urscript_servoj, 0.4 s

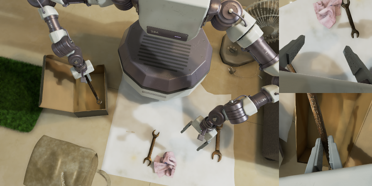R joints 62 83 -100 124 -50 -21 77, 296 -381 137, 10 11 -99, 70 -71 -1, 15. L joints 62 61 -94 114 -38 -26 -91, 473 240 145, 38 -27 -88, -59 -81 0, 104. Torso joints 86. Camera 740 37 1233, -38 -10 -92, -26 97 0
servoj([1.0807, 1.4536, -1.7377, 2.1666, -0.8740, -0.3619, 1.3381]) # right
rq_move(219) # right
servoj([1.0855, 1.0690, -1.6359, 1.9817, -0.6545, -0.4574, -1.5847]) # left
rq_move(0) # left
set_torso([0.086])

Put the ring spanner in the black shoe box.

servoj([0.9947, 1.4107, -1.7733, 2.0715, -0.7333, -0.3743, 1.2376]) # right
rq_move(255) # right
